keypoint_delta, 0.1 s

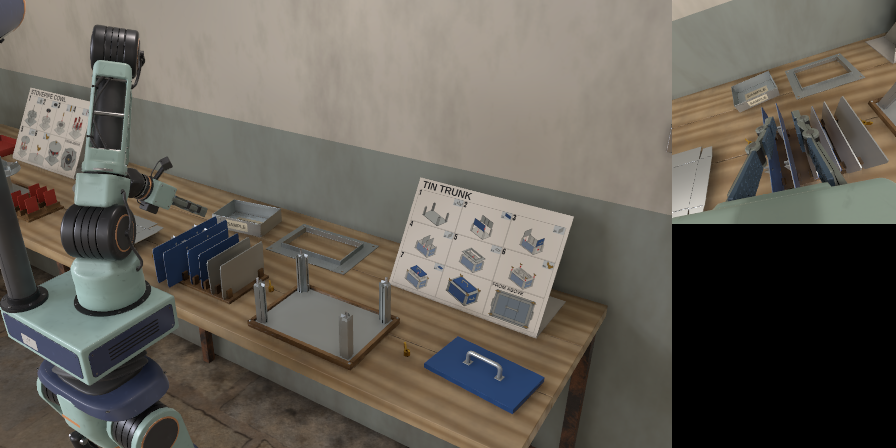R -402 766 1618, 50 61 61, 78 -1 -62, 30. Base. Camera 972, -1 45 89, 100 3 0

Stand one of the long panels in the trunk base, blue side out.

R498520506489501504492503508 B500500500
